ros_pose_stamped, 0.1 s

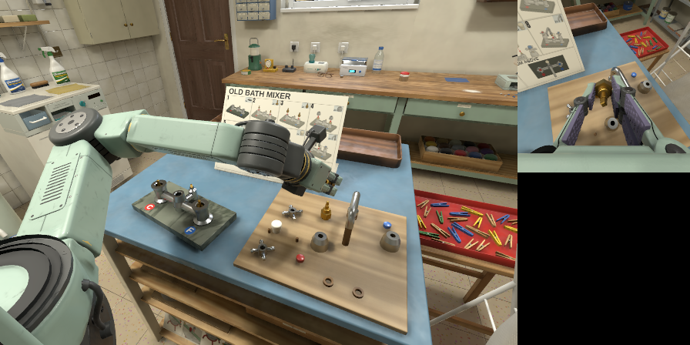R 690 -202 172, 71 -30 -64, -39 -92 1, 25. Base. Camera 216 -256 508, 76 35 -56, 40 -92 -4
pose: {position: {x: 0.6905, y: -0.2018, z: 0.1723}, orientation: {x: 0.887, y: -0.178, z: 0.417, w: 0.088}}
gripper: {position: 0.0254}
base: {forward: 0.0000, left: 0.0000, turn_left: 0.000}

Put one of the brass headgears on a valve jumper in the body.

pose: {position: {x: 0.7106, y: -0.1348, z: 0.1744}, orientation: {x: 0.890, y: -0.119, z: 0.436, w: 0.061}}
gripper: {position: 0.0000}
base: {forward: -0.0003, left: 0.0002, turn_left: 0.000}
